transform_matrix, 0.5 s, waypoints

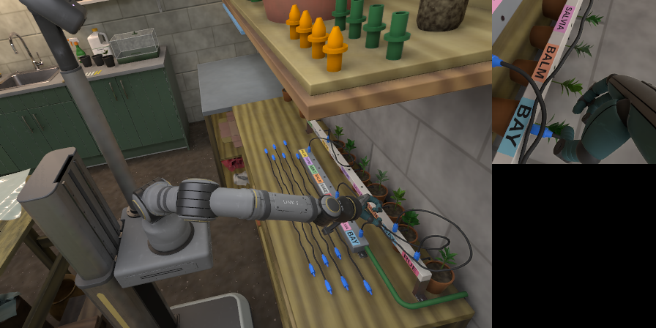R 678 -144 146, 73 -35 -59, 50 86 11, 11, tips 14 23 90, 15 56 91, 5 36 62. Base. Camera 288 -665 814, 5 80 -60, 98 -16 -13
matrix: -0.466 0.501 0.729 0.678 0.373 0.859 -0.351 -0.144 -0.802 0.109 -0.587 0.146; gripper: 0.011; thumb: 0.014 0.023 0.090; index: 0.015 0.056 0.091; middle: 0.005 0.036 0.062
base: 0.000 0.000 0.000

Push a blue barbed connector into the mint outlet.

matrix: -0.477 0.457 0.751 0.700 0.700 0.714 0.010 0.036 -0.532 0.530 -0.661 0.211; middle: 0.005 0.037 0.063
